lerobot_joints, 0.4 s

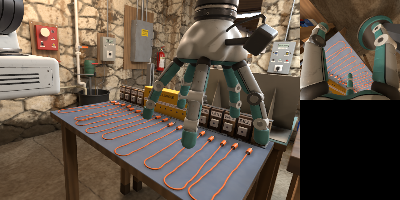R joints 61 16 119 0 45 -151, 277 -392 978, 0 0 -100, 0 100 0, 158, tips 0 -90 147, 85 -28 147, 53 73 147, -53 73 147, -85 -28 147. Torso joints 695. Base. Camera 4 -519 1074, 72 65 -24, 68 -74 6
{"j1.pos": 61.0, "j2.pos": 16.3, "j3.pos": 119.1, "j4.pos": 0.0, "j5.pos": 44.7, "j6.pos": -151.0, "grip.pos": 100, "thumb_x.pos": 0.0, "thumb_y.pos": -89.8, "thumb_z.pos": 146.7, "index_x.pos": 85.5, "index_y.pos": -27.9, "index_z.pos": 146.7, "middle_x.pos": 52.8, "middle_y.pos": 72.8, "middle_z.pos": 146.7, "ring_x.pos": -52.8, "ring_y.pos": 72.8, "ring_z.pos": 146.7, "little_x.pos": -85.5, "little_y.pos": -27.9, "little_z.pos": 146.7, "t1.pos": 694.9, "forward.pos": 0.0, "left.pos": 0.0, "turn_left.pos": 0.0}

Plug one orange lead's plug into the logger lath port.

{"j1.pos": 61.1, "j2.pos": 15.5, "j3.pos": 118.8, "j4.pos": 0.0, "j5.pos": 45.8, "j6.pos": -151.1, "grip.pos": 100, "thumb_x.pos": 0.0, "thumb_y.pos": -89.8, "thumb_z.pos": 146.7, "index_x.pos": 85.5, "index_y.pos": -27.9, "index_z.pos": 146.7, "middle_x.pos": 52.8, "middle_y.pos": 72.7, "middle_z.pos": 146.7, "ring_x.pos": -52.8, "ring_y.pos": 72.7, "ring_z.pos": 146.7, "little_x.pos": -85.5, "little_y.pos": -27.9, "little_z.pos": 146.7, "t1.pos": 662.3, "forward.pos": 0.0, "left.pos": 0.0, "turn_left.pos": 0.0}
